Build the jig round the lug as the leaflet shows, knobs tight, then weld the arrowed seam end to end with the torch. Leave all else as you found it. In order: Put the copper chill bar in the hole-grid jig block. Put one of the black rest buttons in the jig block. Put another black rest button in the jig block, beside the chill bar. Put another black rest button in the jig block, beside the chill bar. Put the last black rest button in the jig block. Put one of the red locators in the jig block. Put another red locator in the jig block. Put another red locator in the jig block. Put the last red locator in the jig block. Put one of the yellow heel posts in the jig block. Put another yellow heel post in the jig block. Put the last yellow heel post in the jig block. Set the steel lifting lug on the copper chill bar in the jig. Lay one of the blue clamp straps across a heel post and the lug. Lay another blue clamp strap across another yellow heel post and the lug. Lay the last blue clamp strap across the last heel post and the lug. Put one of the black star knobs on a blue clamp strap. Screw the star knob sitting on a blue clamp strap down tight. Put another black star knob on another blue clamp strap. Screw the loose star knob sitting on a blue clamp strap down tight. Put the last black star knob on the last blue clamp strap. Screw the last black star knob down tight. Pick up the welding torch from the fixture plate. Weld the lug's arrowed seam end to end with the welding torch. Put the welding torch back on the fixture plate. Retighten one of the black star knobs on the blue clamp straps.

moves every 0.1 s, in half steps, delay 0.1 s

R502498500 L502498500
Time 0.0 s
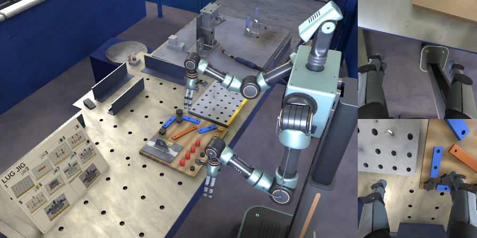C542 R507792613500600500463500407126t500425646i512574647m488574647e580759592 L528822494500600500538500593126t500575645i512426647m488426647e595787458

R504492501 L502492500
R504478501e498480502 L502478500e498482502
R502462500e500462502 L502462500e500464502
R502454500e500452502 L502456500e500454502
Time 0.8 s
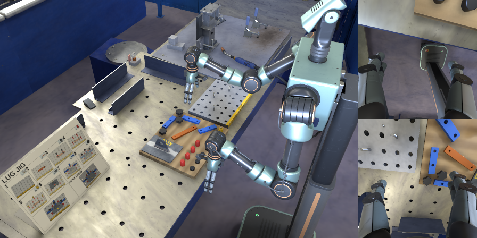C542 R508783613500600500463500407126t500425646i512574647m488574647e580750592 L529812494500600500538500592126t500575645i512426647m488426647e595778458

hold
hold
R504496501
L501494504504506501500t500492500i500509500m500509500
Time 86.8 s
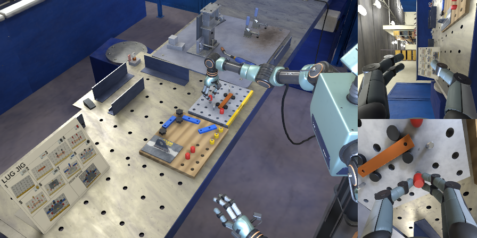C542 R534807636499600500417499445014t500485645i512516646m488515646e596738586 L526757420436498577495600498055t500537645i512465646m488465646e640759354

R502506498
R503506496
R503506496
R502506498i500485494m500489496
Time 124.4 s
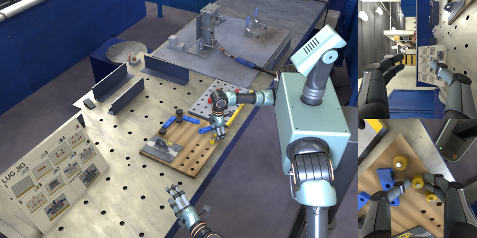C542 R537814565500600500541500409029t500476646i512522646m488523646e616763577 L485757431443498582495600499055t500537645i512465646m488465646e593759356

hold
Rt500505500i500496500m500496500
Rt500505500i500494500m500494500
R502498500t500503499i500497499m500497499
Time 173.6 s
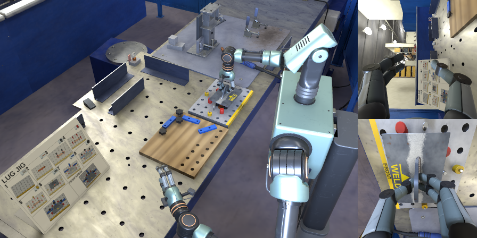C542 R555799637500600500415500552000t500491645i512508646m488507646e626728601 L475757454459498591495600499055t500537645i512465646m488465646e567759360

R502490492498492498500
R500492492500492498500
R501496494
R503498495
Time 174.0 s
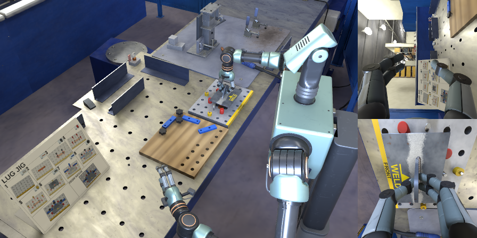C542 R555800637502600500412502548000t500491645i512508646m488507646e625731600 L475757454459498591495600499055t500537645i512465646m488465646e567759360

R503498496500500500500
R503498496
R501500494
R503498495
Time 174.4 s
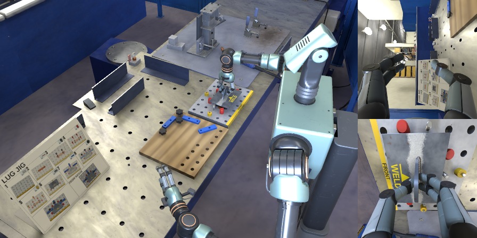C542 R555802637502600499412502548000t500491645i512508646m488507646e624733599 L475757455459498591495600499055t500537645i512465646m488465646e567759360

R503498496
R503498496
R501498494
R501498496
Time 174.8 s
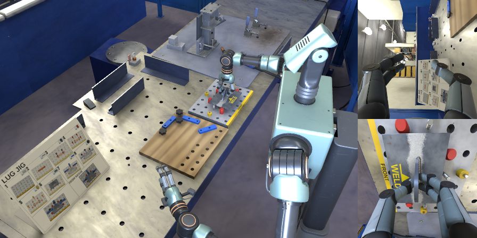C542 R555804637502600499412502548000t500491645i512508646m488507646e624734599 L475757454459498591495600499055t500537645i512465646m488465646e567759360

R501498496t500523487m500478487
R500498498
R498498498
R499498496
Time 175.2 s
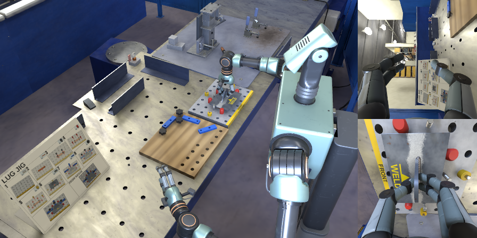C542 R555806637502600499412502548000t500490646i512508646m488507646e623737598 L475757454459498591495600499055t500537645i512465646m488465646e567759360

R499498496
R501498496
hold
hold
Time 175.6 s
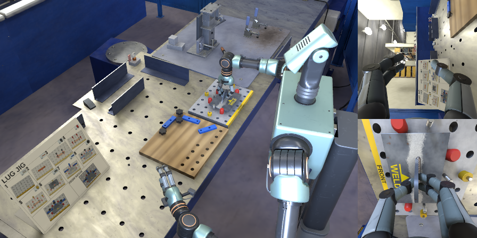C542 R555807637502600499412502548000t500490646i512508646m488507646e622738597 L475757454459498591495600499055t500537645i512465646m488465646e567759360

R501490496
hold
hold
hold
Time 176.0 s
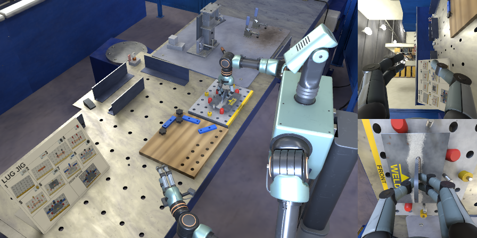C542 R555807637502600499412502548000t500490646i512508646m488507646e622738597 L475757454459498591495600499055t500537645i512465646m488465646e567759360

hold
R501498496t500513494i500490496m500487494
Rt500501500i500499500m500499500
Rt500499500i500501500m500501500
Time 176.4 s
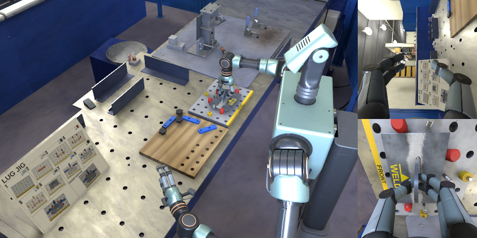C542 R555807637501600500412501548001t500489646i512508646m488507646e622738597 L475757454459498591495600499055t500537645i512465646m488465646e567759360

Rt500498500i500503500m500503500
Rt500497499i500504499m500504499
Rt500494499i500507500m500508500
R502498498t500484499i500515500m500516500
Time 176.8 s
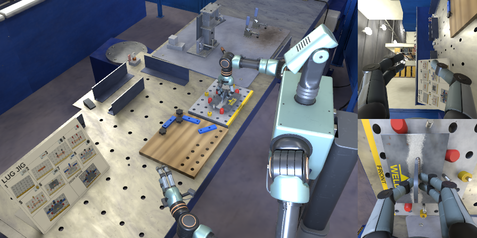C542 R554807637502600499412502548009t500486646i512512646m488511646e622738597 L475757454459498591495600499055t500537645i512465646m488465646e567759360

Rt500486500m500515501
Ri500510500m500511500
Rt500497500i500505500
hold
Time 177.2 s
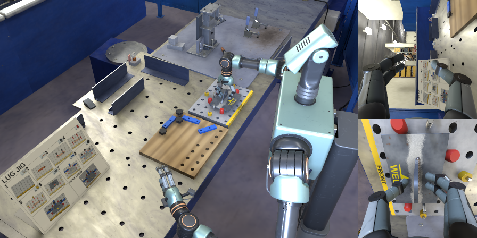C542 R555807637502600499412502548036t500472646i512525646m488526647e622738597 L475757454459498591495600500055t500537645i512465646m488465646e567759360

hold
hold
hold
R502496498
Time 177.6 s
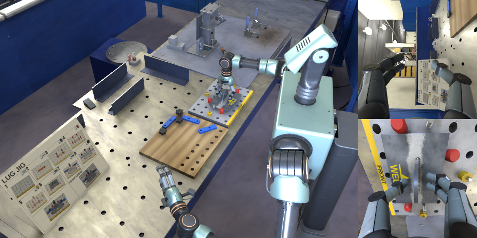C542 R555807637502600499412502548037t500472645i512526646m488526646e622738597 L475757454459498591495600499055t500537645i512465646m488465646e567759360

hold
R502488498
R502468498
R502446498
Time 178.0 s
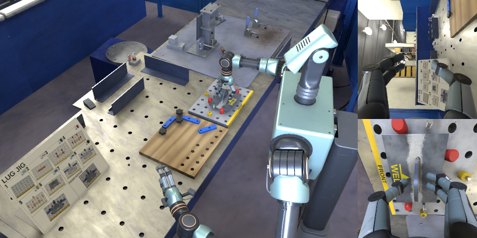C542 R555804637502600499412502548037t500472645i512526646m488526646e623736598 L475757454459498591495600499055t500537645i512465646m488465646e567759360

R502428498
R495428493
R481450484
R455472471500502500500
